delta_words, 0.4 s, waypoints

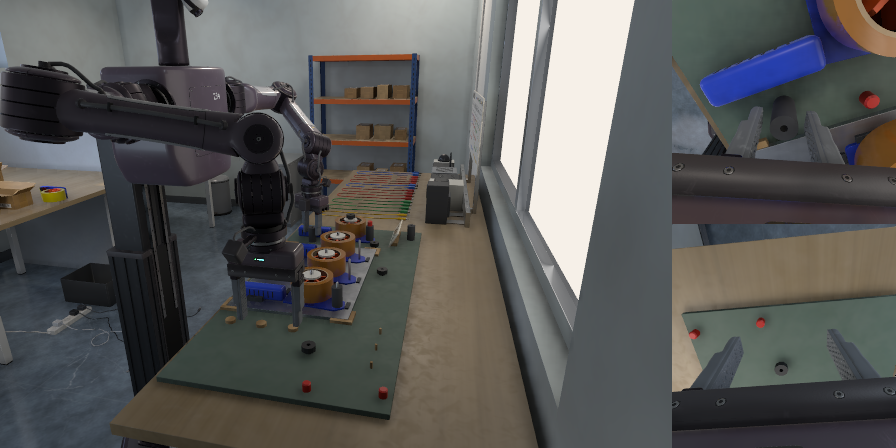R -112 372 638, 0 100 0, -97 0 23, 84. L -84 498 1397, 0 100 0, 78 0 -63, 42. Base. Camera 551, 0 32 95, 100 1 0

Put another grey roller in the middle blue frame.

R right 0 tipaway 0 L right 0 tipaway 0 close 40 B500500500
